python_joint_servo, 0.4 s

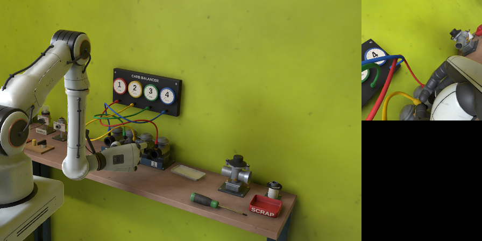R joints 4 56 126 66 -113 121, 666 -137 114, 100 7 -6, 7 -99 10, 0, tips 24 51 155, 26 77 157, 9 64 89, -14 61 80, -31 59 73. Torso joints 576. Base. Camera -765 -673 724, 92 23 -32, 27 -96 7
arm.servo_j([0.071, 0.975, 2.202, 1.148, -1.967, 2.119])
arm.gripper.move(0.000)
arm.move_thumb(0.024, 0.051, 0.155)
arm.move_index(0.026, 0.077, 0.157)
arm.move_middle(0.009, 0.064, 0.089)
arm.move_ring(-0.014, 0.061, 0.080)
arm.move_little(-0.031, 0.059, 0.073)
torso.move(0.576)
base.move(0.000, 0.000, 0.000)

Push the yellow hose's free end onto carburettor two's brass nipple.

arm.servo_j([-0.043, 1.057, 2.010, 1.388, -1.940, 2.199])
arm.move_thumb(0.028, 0.076, 0.141)
arm.move_index(0.031, 0.054, 0.142)
arm.move_middle(0.009, 0.064, 0.090)
arm.move_ring(-0.015, 0.061, 0.079)
arm.move_little(-0.030, 0.059, 0.073)
